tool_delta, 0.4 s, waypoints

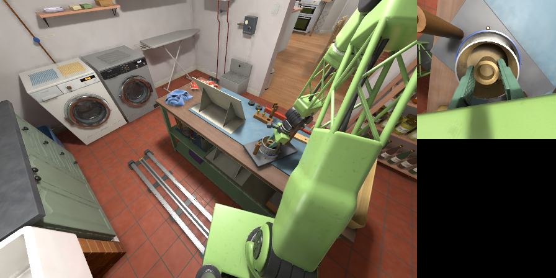R 373 684 513, -24 97 4, 15 0 99, 44. Base. Camera 766, 0 78 63, 100 0 0

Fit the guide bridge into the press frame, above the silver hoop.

R502500494500500500509 B500500500
